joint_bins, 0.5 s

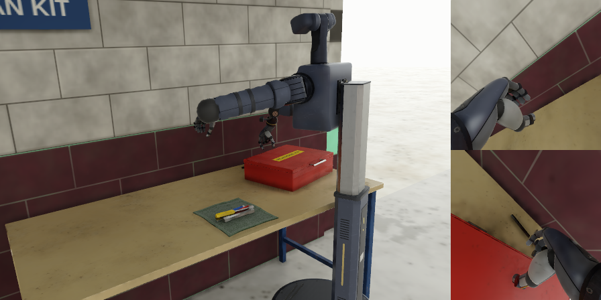R joints 31 56 -46 102 45 -74 49, 492 -325 149, -29 6 -96, 94 -19 -29, 47, tips 15 3 123, 15 86 122, 6 44 74, -10 40 67, -22 39 60. L joints 75 54 -90 118 21 -51 72, 582 142 323, 37 -12 -92, -88 27 -39, 30, tips 15 -24 124, 21 -70 125, 4 -70 126, -13 -69 122, -27 -72 109. Torso joints 871. Base. Camera -571 1520 697, 58 -77 -25, -81 -59 -4

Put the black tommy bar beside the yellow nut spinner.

136 118 126 108 109 136 142 47 129 144 116 129 116 120 128 128 128 128 128 128 128 128 128 128 128 128 128 127 128 128 81 128 128 128 128 128 128 128 128 128 128 128 128 128 128 128 129 128 128 128
